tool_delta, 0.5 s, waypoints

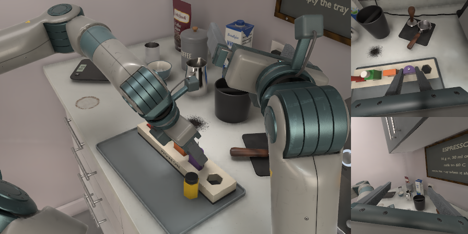R 126 232 551, -4 7 100, 96 29 1, 128. L 40 547 620, 40 87 30, 59 0 -80, 39. Camera 619, -1 58 82, 100 1 0

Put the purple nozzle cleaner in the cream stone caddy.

R500500500500500500500 L492500513500500500461
